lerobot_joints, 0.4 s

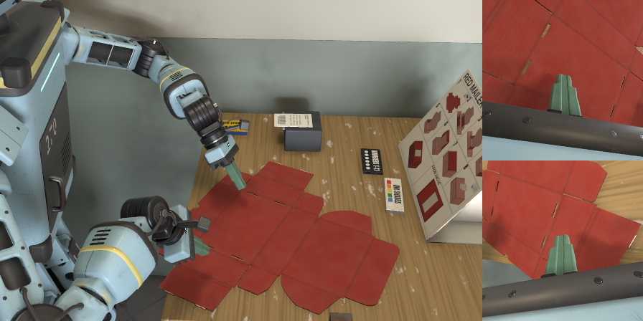R joints 43 54 -64 130 34 -63 74, 383 -160 84, 48 34 -81, 5 -93 -36, 0. L joints 66 37 -82 105 45 -55 59, 484 83 71, 44 -37 -82, -31 -92 24, 0. Torso joints 519. Base. Camera 412 -1010 917, 6 82 -58, 100 -8 -1
{"right_j1.pos": 43.2, "right_j2.pos": 53.8, "right_j3.pos": -63.7, "right_j4.pos": 129.8, "right_j5.pos": 34.2, "right_j6.pos": -63.3, "right_j7.pos": 74.4, "right_grip.pos": 0, "left_j1.pos": 66.3, "left_j2.pos": 37.2, "left_j3.pos": -82.0, "left_j4.pos": 104.9, "left_j5.pos": 45.1, "left_j6.pos": -55.3, "left_j7.pos": 58.9, "left_grip.pos": 0, "t1.pos": 518.7, "forward.pos": 0.0, "left.pos": 0.0, "turn_left.pos": 0.0}

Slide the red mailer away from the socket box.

{"right_j1.pos": 40.7, "right_j2.pos": 53.7, "right_j3.pos": -64.5, "right_j4.pos": 129.0, "right_j5.pos": 30.9, "right_j6.pos": -60.8, "right_j7.pos": 74.7, "right_grip.pos": 0, "left_j1.pos": 64.1, "left_j2.pos": 31.1, "left_j3.pos": -82.3, "left_j4.pos": 103.3, "left_j5.pos": 36.5, "left_j6.pos": -53.6, "left_j7.pos": 64.4, "left_grip.pos": 0, "t1.pos": 519.1, "forward.pos": 0.0, "left.pos": 0.1, "turn_left.pos": 0.0}
